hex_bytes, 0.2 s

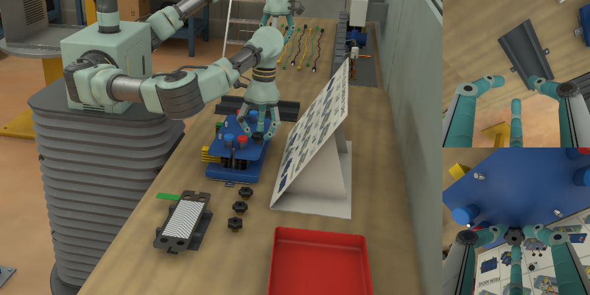R 107 586 1231, -4 100 -4, 95 5 31, 34, tips 0 -27 147, 19 11 147, -23 13 146. L 185 455 1661, 0 100 0, -22 0 -97, 44, tips 0 30 147, 26 -15 146, -26 -15 146. Base. Camera 692, 1 46 89, 100 -1 0

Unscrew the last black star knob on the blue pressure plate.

80380180380580A6AAC908008008007D07E5801800800800800800800800800800B0A800800800800800800800800800800800800
